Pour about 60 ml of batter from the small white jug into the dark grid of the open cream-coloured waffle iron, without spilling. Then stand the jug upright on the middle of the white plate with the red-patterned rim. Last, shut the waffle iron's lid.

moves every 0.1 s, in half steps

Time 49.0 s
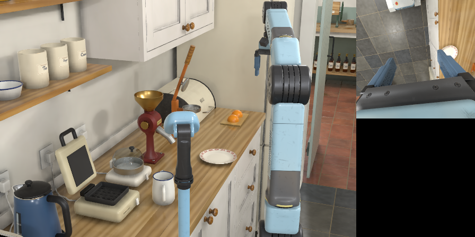C519 R588609679500600500407500536094e580589575

R499498498
R496500498500496500500
R489506495498490501500
R477516491496478501500
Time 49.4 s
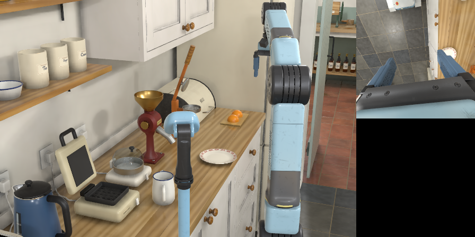C519 R586611679499600499405500531094e580589575

R467526486496468501500
R455538482493454500500
R444548477490442499500
R434554477487434499500
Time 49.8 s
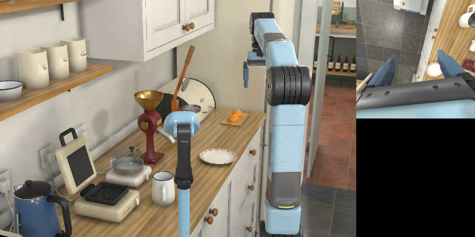C519 R576620675501600493400501494094e579589572

R435556474487432499500
R433558475489430498500
R433558475489430495500
R433558475489430495500
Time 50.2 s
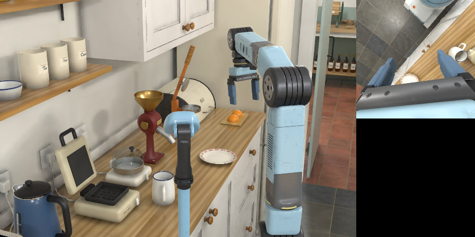C519 R561633670510599487417501445094e578588569

R435558478490430492500
R435556478492430491500
R435558478493430490500
R435558478493430490500
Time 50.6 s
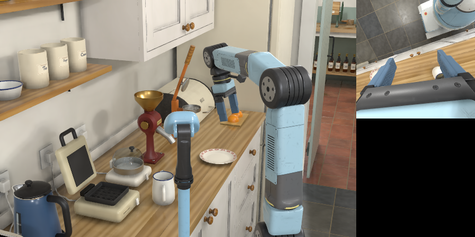C519 R548646665523597489456501410094e576588569

R433556479496430491500
R433558482498430489500
R433558482499430488500
R432558485501430487500
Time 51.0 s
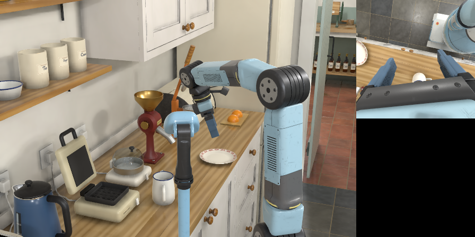C519 R535658662533594500501500400094e575588569

R434556484502432489500
R431556483503432491500
R430556484505430489500
R428556485508430490500
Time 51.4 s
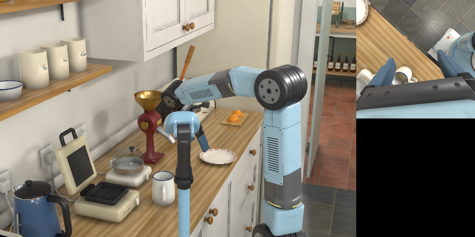C519 R518672659535591524556500417094e573589569

R428558485509430492500
R427558484508430494500
R424556483508430494500
R424556483511430495500
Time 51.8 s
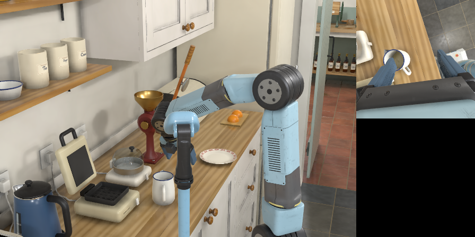C519 R502685656522587545590500457094e572589569

R427556484512432497500
R434548484509440499500
R443538487507450500500
R460528491506464501500
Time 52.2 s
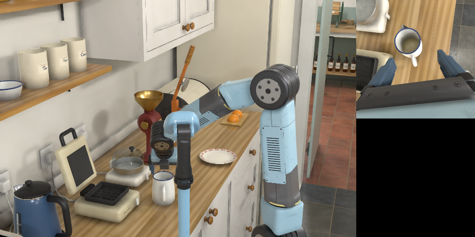C519 R489695653502583556600500497094e570589571

R474518493506476501500
R485508496503488501500
R493502497
hold
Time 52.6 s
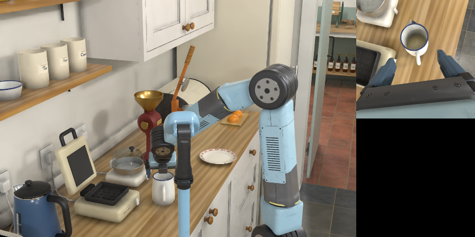C519 R486697652497582557600500505094e569589572

hold
hold
hold
R500496500
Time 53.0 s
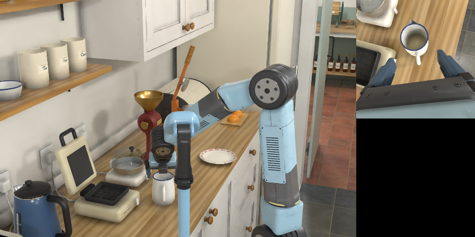C519 R486697652497582557600500505094e569589572

R501494502
hold
hold
R499500498500498500492
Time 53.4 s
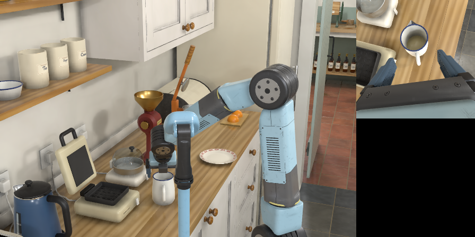C519 R486697652497582557600500505094e569589572

R499506498497498499500
R502512499493500500472
R502526499486500500500
R500538500480498499461
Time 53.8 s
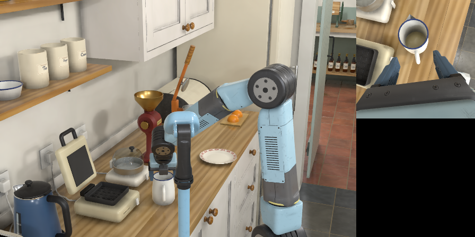C519 R486702652497586551600500506072e568589574

R499546503477498498500
R501548504480498499471
R502542506487498499500
R501536509493500500484
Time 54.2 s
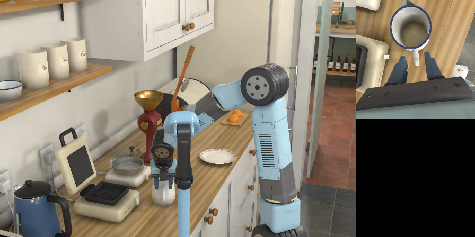C519 R486711653497592540600500507036e565591584

R499530510
R499524510
R499514506
R498508504
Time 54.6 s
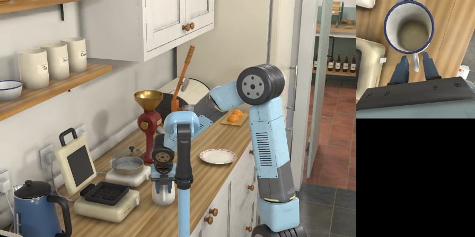C519 R486716655497592539600500507034e563592589

hold
hold
hold
R500498500500500500467
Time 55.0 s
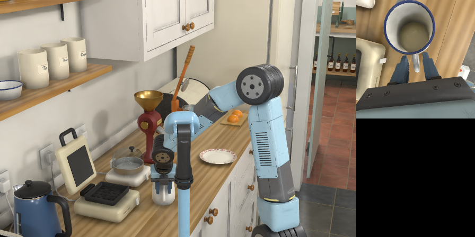C519 R486717655497592539600500507034e562592589

hold
hold
hold
hold
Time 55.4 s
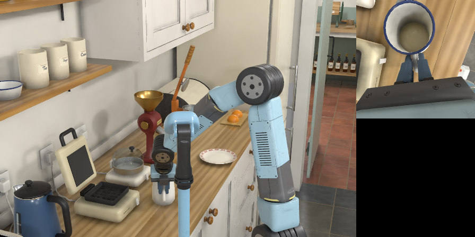C519 R486717655497592539600500507012e562592590

hold
hold
hold
hold
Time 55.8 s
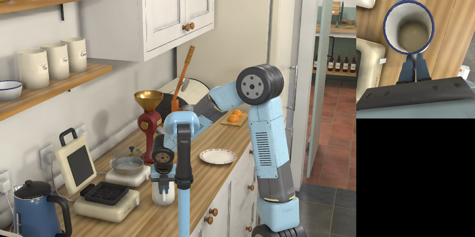C519 R486717655497592539600500507011e562592590

hold
hold
hold
R499498498
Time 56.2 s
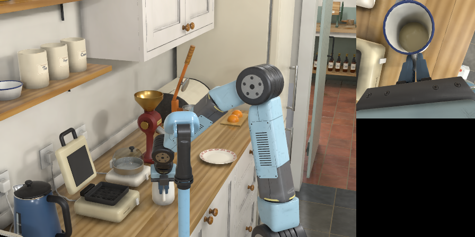C519 R486717655497592539600500507011e562592590

hold
hold
R499490498
R498482497
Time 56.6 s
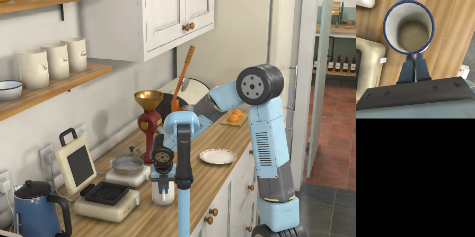C519 R486716655497592539600500507011e562592589

R498468497
R493456493502502499500
R484440484500504500500
R472434473497506499500
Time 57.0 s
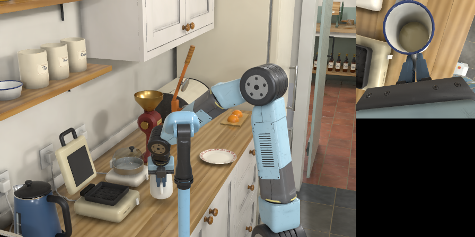C519 R484707653498593538600500505011e564591585

R461434459496510501500
R447440449493514500500
R437446438488514501500
R432452430486514500500
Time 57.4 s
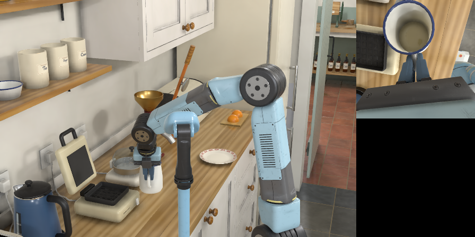C519 R472695641502595530600500495011e563591583

R429456425482514502500
R426458424478514503500
R426462429474512505500
R424466433474512505500
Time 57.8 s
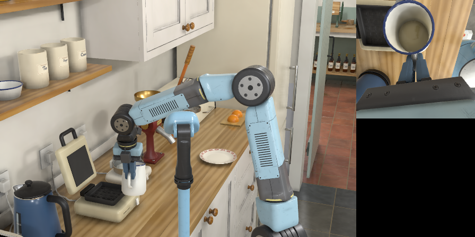C519 R458688627502599515599500486011e558593589

R422470448473512503500
R420478467472508504500e448524552
R421486493471506507500
R421492507469504508500
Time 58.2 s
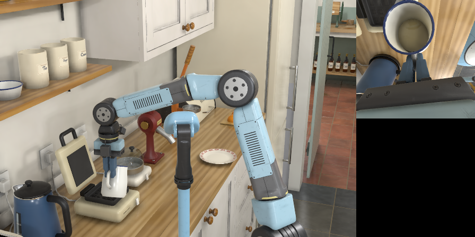C519 R439683620498600491598500479011e547598600

R427498524468504507500
R436500530468502507500
R449502532471502507500
R464504526471502507500
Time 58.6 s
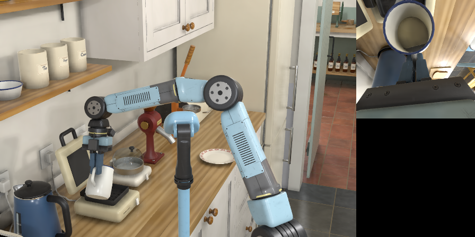C519 R428683625493596471598500478011e538607616

R482504519471500507500
R494504516473500506500
R501502512477500506500
R501502509483500504500
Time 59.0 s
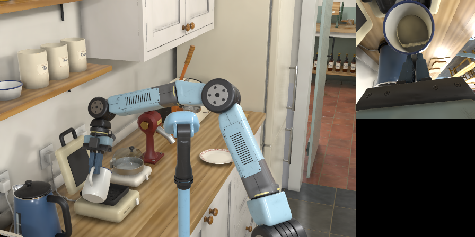C519 R426685629489587451598500478011e537613627

R502500506488500503500
R501500504491500501500
hold
hold
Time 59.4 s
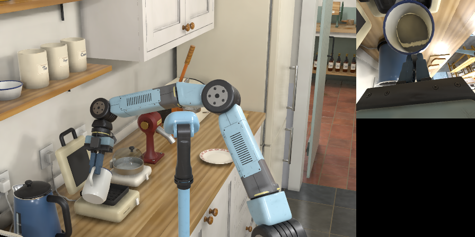C519 R426686630488584447597500478011e538615630

hold
hold
hold
hold
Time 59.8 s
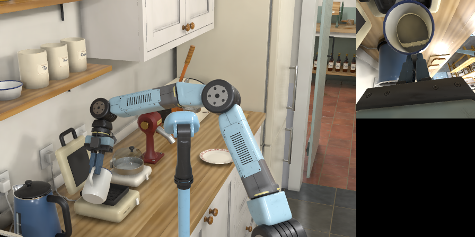C519 R426686630488584447597500478011e537615630

hold
hold
hold
hold
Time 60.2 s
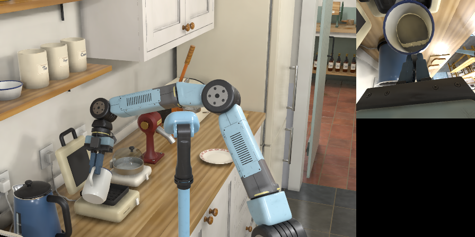C519 R426686630488584447597500478011e537615630

hold
hold
R501496502498500501500
R502498503494500502500
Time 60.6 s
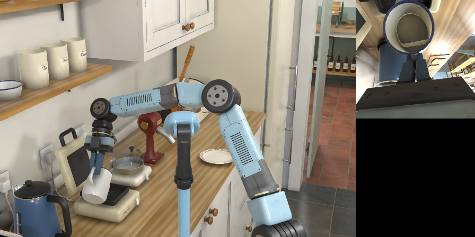C519 R426686630487583446597500478011e538615630

R502500506488500503500
R502502511483500504500
R503502515481502503500
R503502515479502504500
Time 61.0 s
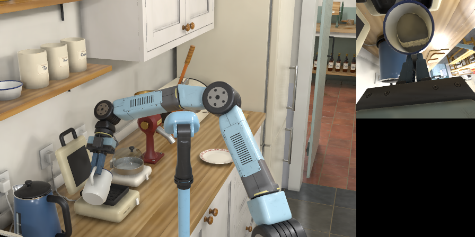C519 R426687633485576436597500477011e539619636

R506502516477500506500
R504500514479500504500
R503500512483500504500
R501496509486500504500
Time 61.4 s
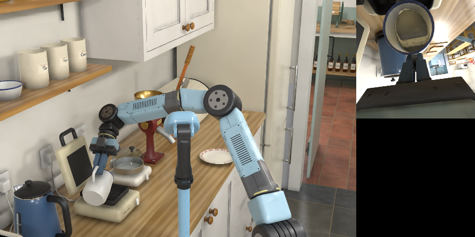C519 R427688635483566427597500477011e540624643

R503494508488500503500
R503492508489500502500
R502492506489500502500
R500492507491500501500
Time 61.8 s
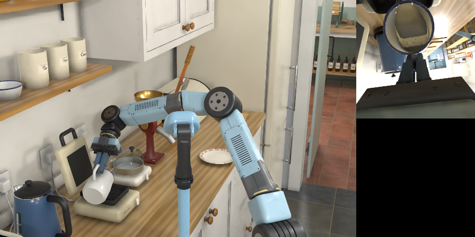C519 R428687637481560422597500477011e541627647

R500492507491500501500
R502492506489500502500
R503492508489500502500
R503492508491500504500
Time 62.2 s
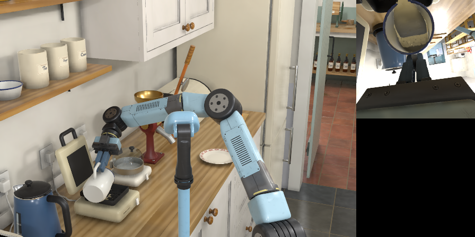C519 R428686639481554418597500477011e541630650

R502492506491500504500
R502492506491500501500
R501492504491500501500
R501492504492500503500
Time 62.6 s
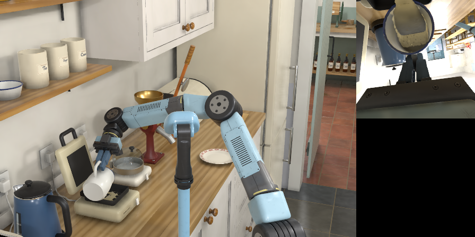C519 R428685640480549415597500477011e542633653

R501494504494500502500
hold
R500496500
hold
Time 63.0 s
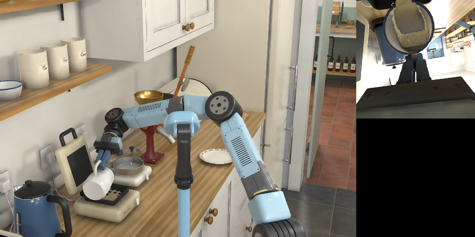C519 R428685641479547414597500477011e542634654

hold
hold
hold
hold
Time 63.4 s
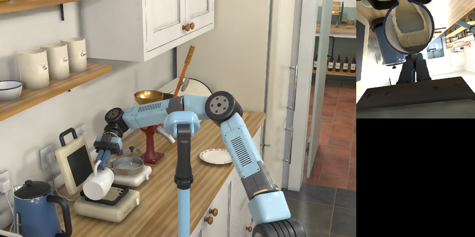C519 R428685641479547414597500477011e542634654

hold
hold
hold
hold
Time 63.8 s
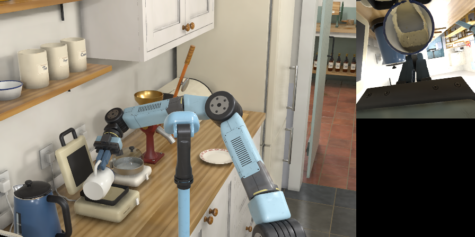C519 R428685641479547414597500477011e542634654

hold
hold
R499498496500500500500
R498500494504500499500e496488486
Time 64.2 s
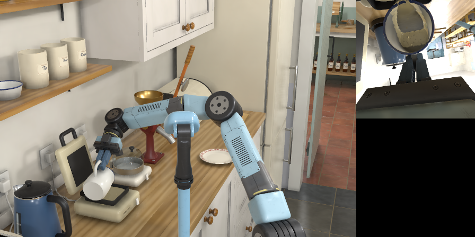C519 R428685641480547414597500477011e542634654

R498500489511500498500e494478477
R496502483517500496500e496474472
R496504479523500494500e494470466
R496506476526500495500
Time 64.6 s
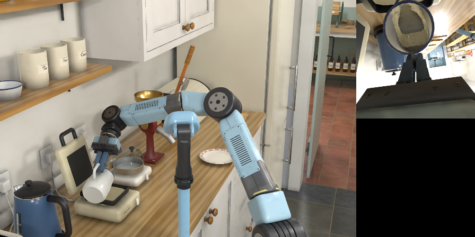C519 R427686637481560422597500477011e541628648

R496504476526500495500
R496500479527500494500
R496496479526500492500
R496496479524500493500
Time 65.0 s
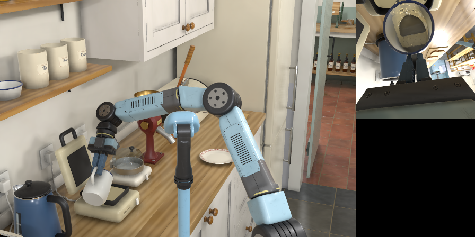C519 R427687633485575435597500477011e539620638

R495496482523500494500
R497492485521500496500
R498492489515500497500
R498494494509500499500
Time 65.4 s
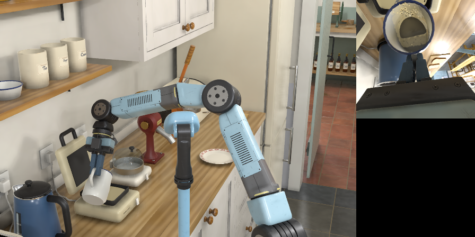C519 R426687630487583446597500477011e538616631

hold
hold
R501496497500500500500
hold
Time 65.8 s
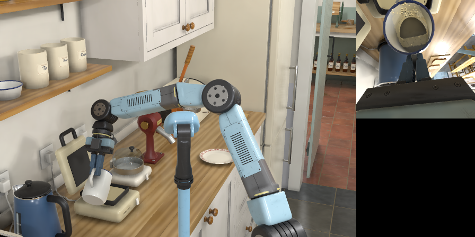C519 R426687630487584447597500477011e538615630

hold
hold
R500496500
hold
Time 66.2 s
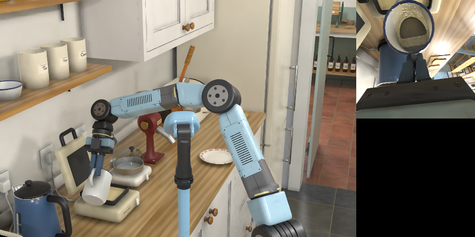C519 R426687630487584447597500477011e538615630

R500496500502500499500
R503494498504500499500
R508490497509500499500
R516484499515500497500
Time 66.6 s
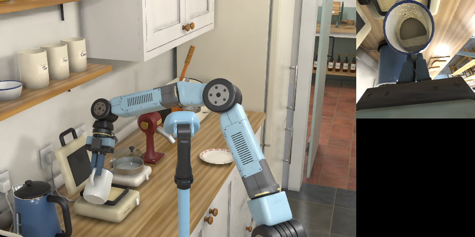C519 R427686630488586451597501477011e538614628

R523480499520500494500
R533478499527500494500
R544480502533500492500
R557484506535500491500
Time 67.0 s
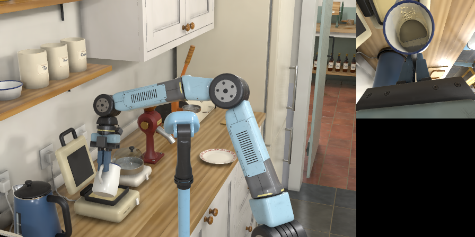C519 R434683630492594467597501477011e543606617

R564490513537500490500
R570494516538500492500
R574498518538500492500
R577502526538500492500
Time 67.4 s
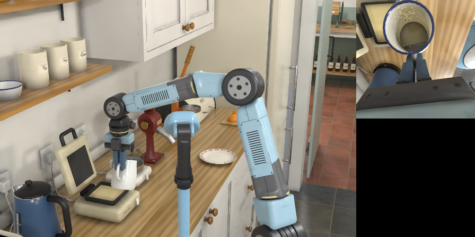C519 R451683634499600498597501477011e552597602

R574504532537500490500
R576508543535502491500
R575512556533502492500
R576516567529502493500
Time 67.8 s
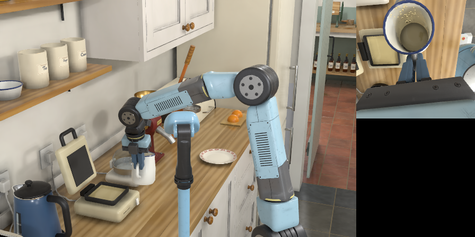C519 R467685644505597523597501476011e560592589

R574520576526504492500
R573520584523504494500
R568516587518504495500
R567514590512504497500
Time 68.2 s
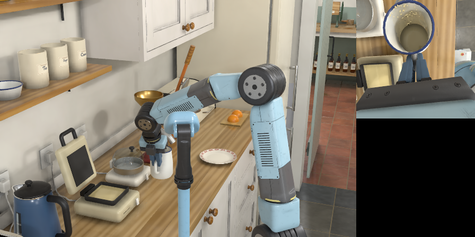C519 R482690662510593536596500474011e563591587

R563512591
R561508592503504498500
R558508594502504499500
R559506593
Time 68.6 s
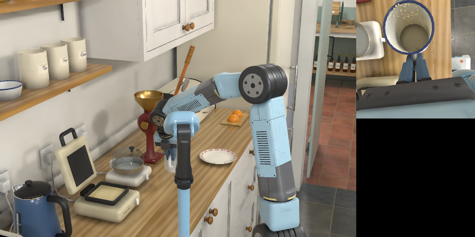C519 R494693679511592537596500472011e565592592

R559506593502504499500
R559506593
R558506591502504499500
R559504593
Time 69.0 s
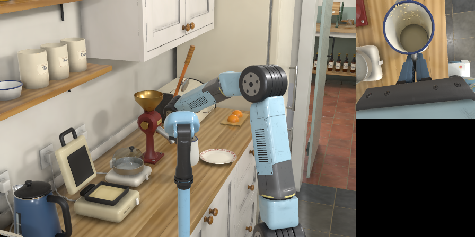C519 R507695699512592537595500469011e567595602

R558506591503504501500
R559506593
R558506591502504499500e504520550
R558506591
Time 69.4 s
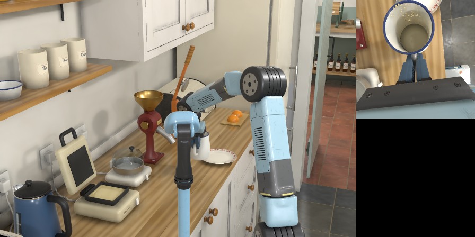C519 R520697719513592537594500467011e569598613

R557506589502502499500
R560506590502504499500
R556510588
R551514581501502502500
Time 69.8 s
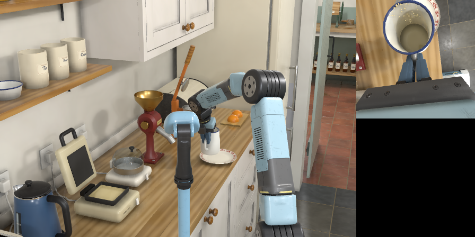C519 R534700741514592536594500465011e572604626

R546520573501502502500
R539526563
R530530549
R523528535
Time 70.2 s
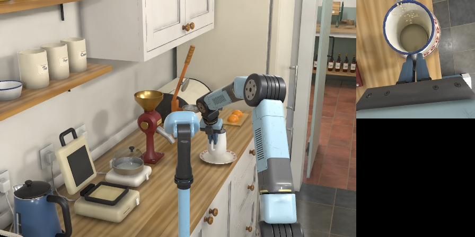C519 R542707754513592536593501464011e575611637

R515522523
R508512512
R503506505
hold
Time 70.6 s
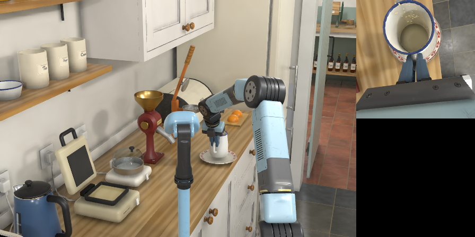C519 R543711756513592536593500464011e575614640

R499496498502500499500
hold
hold
hold
